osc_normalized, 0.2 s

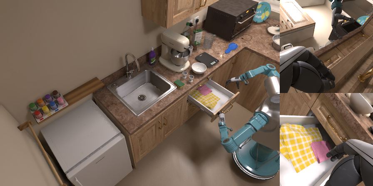R 558 -86 839, -2 -1 -100, 93 37 -2, 96, tips 15 -12 123, 21 105 124, 4 106 125. L 468 198 704, 60 -52 -60, -46 39 -80, 0, tips 15 -41 123, 21 -51 125, 4 -48 124. Base. Camera 4 1466 2399, 54 -38 -75, -63 -78 -6

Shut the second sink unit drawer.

[0.000, 0.000, 0.000, 0.000, 0.000, 0.000, -1.00, 0.000, 0.000, 0.000, 0.000, 0.000, 0.000, 0.000, 0.000, 0.000, 0.121, -0.001, 0.004, -0.003, -0.009, 0.054, 0.99, 0.000, 0.000, 0.000, 0.000, 0.000, 0.000, 0.000, 0.000, 0.000, 0.000, 0.000, 0.000]
